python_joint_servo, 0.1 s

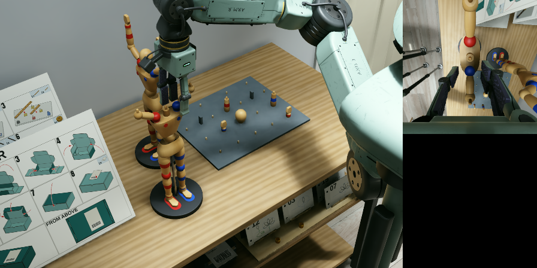R joints 27 117 -70 95 -60 102 -16, 631 229 314, 0 6 -100, 100 5 1, 48. Torso joints 605. Base. Camera -206 700 1058, 63 -40 -66, -57 -82 -5
arm.servo_j([0.467, 2.039, -1.223, 1.653, -1.044, 1.781, -0.282])
arm.gripper.move(0.048)
torso.move(0.605)
base.move(0.000, 0.000, 0.000)

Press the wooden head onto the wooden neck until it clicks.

arm.servo_j([0.467, 2.040, -1.222, 1.650, -1.043, 1.783, -0.283])
arm.gripper.move(0.050)
